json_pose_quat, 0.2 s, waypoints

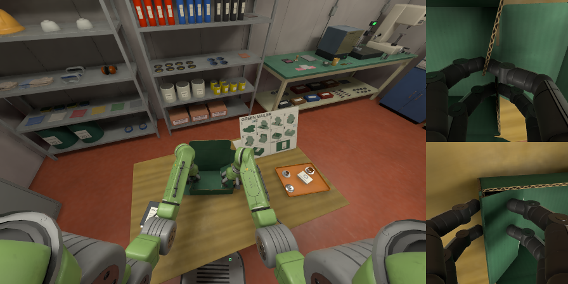R 459 -84 68, 0 17 -99, -5 98 17, 29, tips 18 -26 145, 18 19 144, -18 19 144, -18 -25 145. L 485 135 52, 2 0 -100, -3 100 0, 0, tips 18 -6 138, 18 -19 143, -18 -5 145, -18 6 145. Base. Camera 108 1 814, 66 1 -76, 2 -100 0
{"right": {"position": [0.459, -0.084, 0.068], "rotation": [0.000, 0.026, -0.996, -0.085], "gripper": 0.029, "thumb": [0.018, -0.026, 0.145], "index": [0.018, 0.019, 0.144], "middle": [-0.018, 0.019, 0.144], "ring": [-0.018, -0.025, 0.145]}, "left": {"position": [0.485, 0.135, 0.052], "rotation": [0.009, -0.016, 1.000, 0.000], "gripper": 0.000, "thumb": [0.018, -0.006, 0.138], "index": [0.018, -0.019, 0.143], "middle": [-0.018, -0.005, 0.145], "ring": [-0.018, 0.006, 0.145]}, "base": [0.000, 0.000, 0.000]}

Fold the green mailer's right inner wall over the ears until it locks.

{"right": {"position": [0.459, -0.086, 0.057], "rotation": [0.002, 0.026, -0.996, -0.086], "gripper": 0.024, "thumb": [0.018, -0.023, 0.145], "index": [0.018, 0.017, 0.144], "middle": [-0.018, 0.018, 0.144], "ring": [-0.018, -0.020, 0.145]}, "left": {"position": [0.483, 0.135, 0.045], "rotation": [-0.004, -0.018, 1.000, 0.000], "thumb": [0.018, -0.025, 0.123], "index": [0.018, 0.002, 0.134], "middle": [-0.018, 0.039, 0.108], "ring": [-0.018, -0.038, 0.109]}}
